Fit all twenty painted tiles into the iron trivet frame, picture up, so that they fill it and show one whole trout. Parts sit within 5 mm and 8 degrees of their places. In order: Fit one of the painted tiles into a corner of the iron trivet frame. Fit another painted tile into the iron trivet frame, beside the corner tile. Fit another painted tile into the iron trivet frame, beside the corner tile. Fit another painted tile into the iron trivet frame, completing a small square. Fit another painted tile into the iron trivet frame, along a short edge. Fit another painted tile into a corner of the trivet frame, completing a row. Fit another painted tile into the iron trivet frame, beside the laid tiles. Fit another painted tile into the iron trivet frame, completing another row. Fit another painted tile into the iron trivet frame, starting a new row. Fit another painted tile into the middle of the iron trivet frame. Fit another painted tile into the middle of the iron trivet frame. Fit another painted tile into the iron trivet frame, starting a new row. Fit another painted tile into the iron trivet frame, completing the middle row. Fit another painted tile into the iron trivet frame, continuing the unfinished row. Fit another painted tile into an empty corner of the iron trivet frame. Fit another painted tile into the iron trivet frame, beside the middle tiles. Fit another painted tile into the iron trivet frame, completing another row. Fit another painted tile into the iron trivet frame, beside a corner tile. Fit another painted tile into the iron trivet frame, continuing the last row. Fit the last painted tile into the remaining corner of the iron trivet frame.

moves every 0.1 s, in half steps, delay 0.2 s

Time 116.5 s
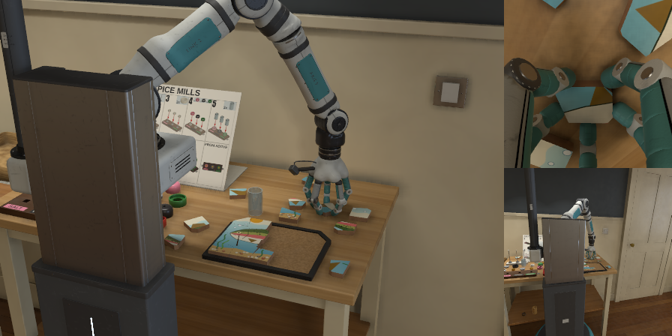C523 R549687625500600500566500575047t500468647i530490646m519526648r482525647l470490647e495541601

Rt500506498i496502498m495494497r504495497l508503498
Rt500509497i491503496m492490495r507491495l512504496
R496496498t500510496i488504494m491488494r509488494l515505494
R496486498t500509497
R497474495500498500500i489504495
R484460480500490500500m490489495r508489495
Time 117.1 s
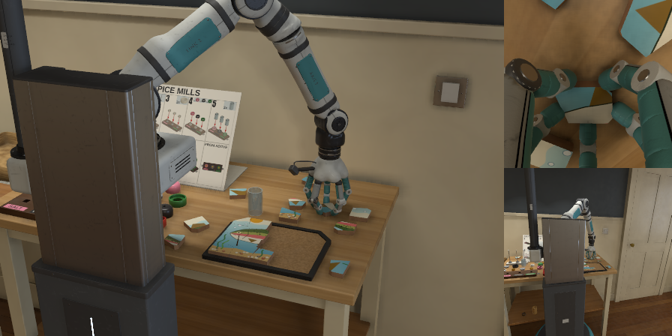C523 R549687625500600500566500575045t500470646i528491646m519524647r483524646l470491647e495541601

R470452460500482500500i490504496
R450464435502470499500
R434482414500460500500
R428492406500456500500
